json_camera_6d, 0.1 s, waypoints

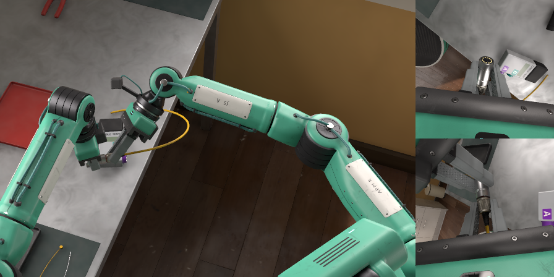R -215 39 1440, -59 80 13, -28 -35 90, 19. L -260 49 1427, 6 54 84, -29 -80 53, 22. Camera 1345, 4 -57 -82
{"right": {"position": [-0.215, 0.039, 1.440], "rotation": [-0.759, -0.492, -0.427, -0.278, -0.348, 0.895], "gripper": 0.019}, "left": {"position": [-0.260, 0.049, 1.427], "rotation": [-0.954, 0.276, -0.113, -0.293, -0.797, 0.528], "gripper": 0.022}}

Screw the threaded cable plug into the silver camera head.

{"right": {"position": [-0.215, 0.038, 1.442], "rotation": [-0.796, -0.532, -0.288, -0.240, -0.160, 0.958], "gripper": 0.009}, "left": {"position": [-0.260, 0.049, 1.427], "rotation": [-0.952, 0.284, -0.111, -0.298, -0.794, 0.529], "gripper": 0.000}}
